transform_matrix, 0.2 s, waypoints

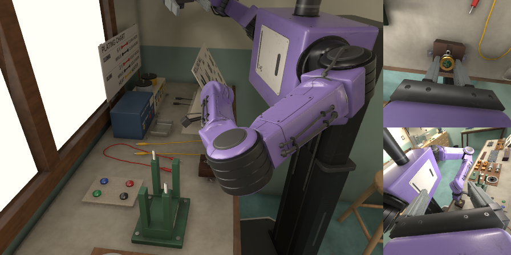R 332 -152 1269, -36 87 -35, 93 36 -5, 94. L 285 48 856, 0 0 -100, -26 -97 0, 35. Base. Camera 431 726 1377, -10 -85 -51, -99 11 1
right matrix: -0.078 0.931 -0.356 0.332 0.344 0.360 0.867 -0.152 0.936 -0.055 -0.348 1.269; gripper: 0.094
left matrix: 0.966 -0.258 0.001 0.285 -0.258 -0.966 -0.002 0.048 0.001 0.001 -1.000 0.856; gripper: 0.035
base: 0.000 0.000 0.000

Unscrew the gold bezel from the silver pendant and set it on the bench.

right matrix: -0.077 0.931 -0.356 0.333 0.344 0.360 0.867 -0.152 0.936 -0.056 -0.348 1.268
left matrix: 0.906 0.423 0.002 0.286 0.423 -0.906 -0.001 0.047 0.001 0.001 -1.000 0.855; gripper: 0.025
